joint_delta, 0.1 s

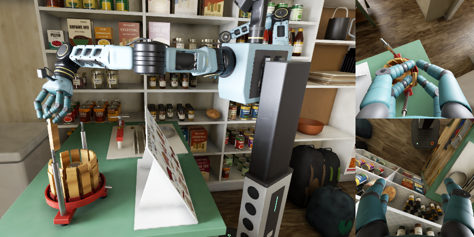R joints -20 146 35 122 -42 67 139, 375 -166 358, 0 0 -100, 0 100 0, 112, tips 19 -66 131, 19 66 131, -19 66 131, -19 -66 131. L joints 74 102 -76 75 -120 95 12, 229 772 291, -33 45 -83, 77 63 3, 2, tips 19 10 129, 19 -8 128, -19 -11 131, -19 10 131. Torso joints 875. Base. Camera -519 825 507, 76 -57 -31, -59 -81 3

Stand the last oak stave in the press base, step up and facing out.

L491484494460500506524499t500497498i500504498m500511494r500490494 B500500500
